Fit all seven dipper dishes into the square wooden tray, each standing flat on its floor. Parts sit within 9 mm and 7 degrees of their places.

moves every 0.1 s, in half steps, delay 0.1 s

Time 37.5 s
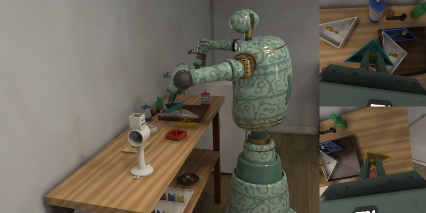C517 R548628828471595511535500594017e624584862 L505643735466589529564500577017e518590649

L511488571500516500500
L514488589500522500500
L516488605501524502500
L519490617503526501500
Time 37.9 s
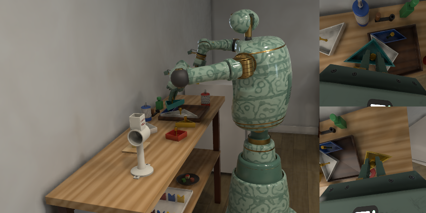C517 R548628828471595511535500594017e624584863 L507642752470590533574500567017e515590665

L520494621502528499500
L518496622502530499500
L518502620503530501500
L518512616501528502500
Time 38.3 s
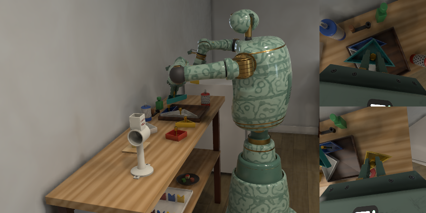C517 R548628828471595511535500594017e624584863 L511641779479590539587499550017e516591688

L516526605501524502500
L514538589503520501500
L508542553503512501500
L504538520503506501500
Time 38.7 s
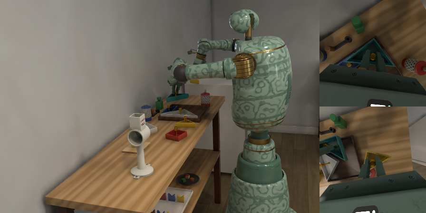C517 R548628828471595511535500594017e624584863 L514648800486590542594499534017e523596705

L501524502
L499510498500500500500
L499504498
L502500499
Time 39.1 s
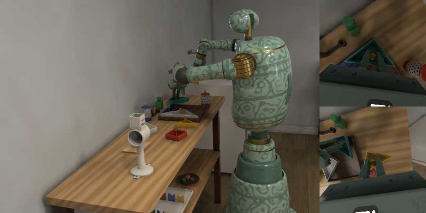C517 R548628828471595511535500594017e624584863 L514653801486589543594499533017e523598706

hold
hold
L501502502
L501510504
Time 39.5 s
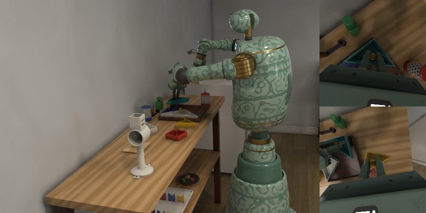C517 R548628828471595511535500594017e624584863 L514654802486589543594499533017e524598706

L501520502
L500528500
L500534500
L500534500
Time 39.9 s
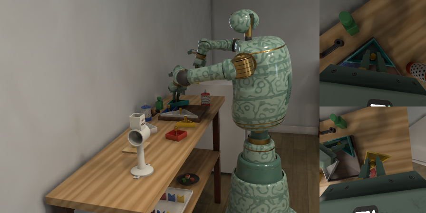C517 R548628828471595511535500594017e624584863 L514660802486589542594499533017e525602707

L502522499
L501510497
hold
hold
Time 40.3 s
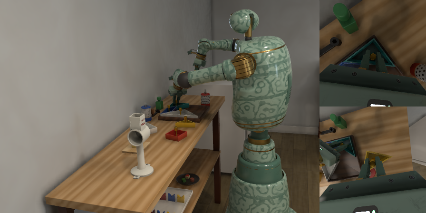C517 R548628828471595511535500594017e624584863 L514664802486589543594499533017e526604707

hold
L502498499499502498523
hold
L502498499500500500500
hold
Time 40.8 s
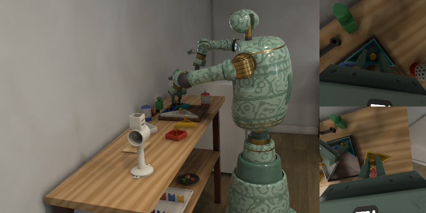C517 R548628828471595511535500594017e624584863 L514664802487590542595498532040e526604707

R500496496500496500500 L502490499
R500492489500492500500 L502476499
R501490480500484500500 L493462488500492500500
R500494474500476500500 L480450467500478500500
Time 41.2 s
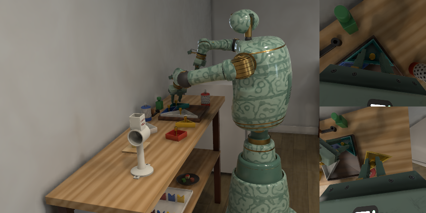C517 R548628826471595510530500595017e623584862 L514660802487590542594498533040e524601706

R498498468500470500500 L467450444500464500500
R498504462500466500500 L457460425499450498500
R499506460500464500500 L451472414499442498500
R500508457500462500500 L448480413497442499500
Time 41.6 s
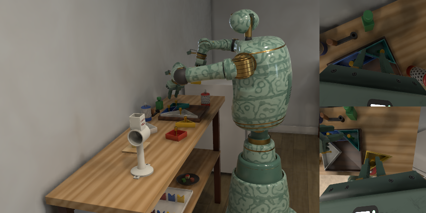C517 R548628819469595502507500600017e621585862 L506651789475590536580498560040e519595695

R499510460500462500500 L449486410497442499500
R500514461500464500500 L449490410497440499500
R501514459500464500500 L450494408497440499500
R501516459498462501500 L450494408498440501500e491474461
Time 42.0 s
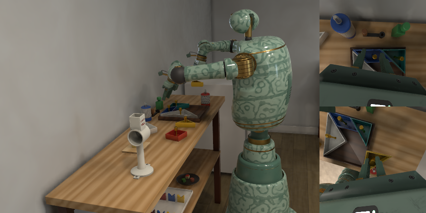C517 R547631810470595494479500598017e618586861 L495648770463590521546499589040e516591685

R502518461498462501500 L450496408498440501500e493472462
R502520461500464500500 L453498409499440498500
R502524461500464500500 L453500409499440498500e497482467
R501528459500464500500 L453502409499442498500e497476471
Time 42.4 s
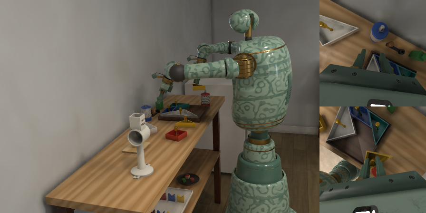C517 R548636802473595485452500588017e614588860 L484647750458591502503499600040e515587676

R500534461500464500500 L455502408497442499500
R500542463500464500500 L456502410497440499500
R501544470500470500500 L456506410500440500500
R502544478500478500500 L458510411500442500500
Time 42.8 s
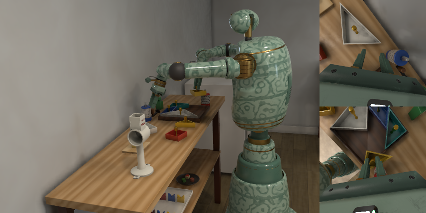C517 R547644793478595478430500572017e608593858 L474648730462591483459500591040e514585670

R503540486501488502500 L461512414500444500500
R502532495501496502500 L464516420500446500500
R502520499 L470520435500456500500
R500508500 L481526458500474500500
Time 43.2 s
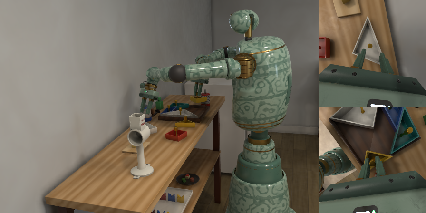C517 R548652791480595477425500566017e608596857 L465652712473591469425500566040e515587667

R500502500 L491526478500486500500
L497514493
L500504500
hold
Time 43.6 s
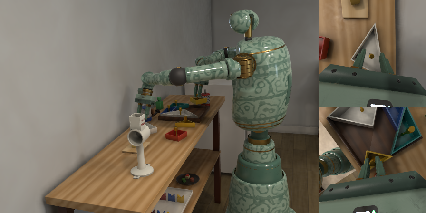C517 R548653791479595477425500566017e607597857 L464656708476591466419501559040e515590667

hold
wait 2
L503500501
R503498501
hold
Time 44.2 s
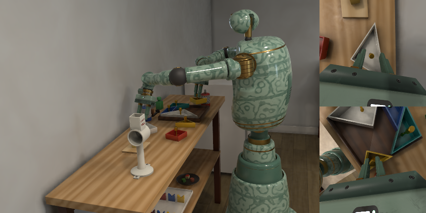C517 R548653791479595477425500566017e608597857 L464657708476591466419501559040e515590667

hold
L500498500
hold
R499502503499498498500 L503500501
R499510507499496498500 L503508503498500501500
R500520506 L503518503e500500511
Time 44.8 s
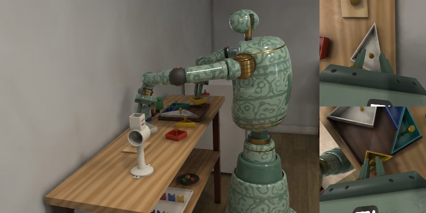C517 R547654791480595476424501565017e608597857 L464657708476591466419501559040e515590668

R501528504502500499500 L503526501e499502509
R501532502 L503528501
R502536499 L502532499
R502528499 L500524500
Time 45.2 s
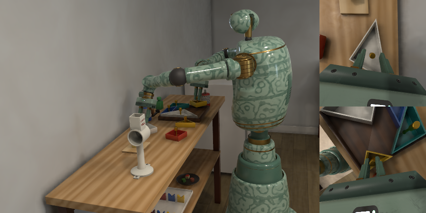C517 R547661792481595477424501565017e608600857 L464663709476591466419501559040e515592669

R500516500 L500514500
R502506499 L500504500
hold
hold
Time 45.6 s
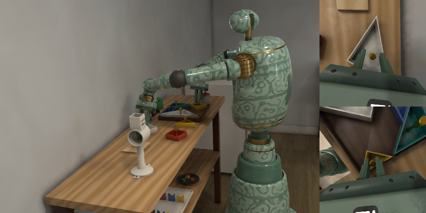C517 R548664792481595477424500565017e608601857 L464666709476591466419501559040e515594670

hold
R500502500500500500523 L502500499500500500460
hold
hold
